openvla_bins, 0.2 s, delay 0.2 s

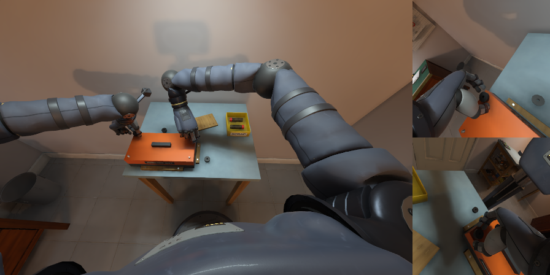R -63 -14 593, -4 52 86, 45 78 -45, 34, tips 15 22 124, 24 71 125, 6 72 125, -10 40 66, -22 39 59. L -310 -22 598, 7 59 80, 90 31 -31, 34, tips 15 -22 124, 24 -72 126, 6 -72 125, -10 -40 66, -21 -39 59. Base. Head -14 55. Camera 563, 0 -57 -82

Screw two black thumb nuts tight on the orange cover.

128 128 128 128 128 127 92 128 128 128 128 128 128 128 128 128 128 128 128 128 128 128 128 128 128 128 127 126 92 128 128 128 128 128 128 128 128 128 128 128 128 128 128 128 128 128 128 128 128
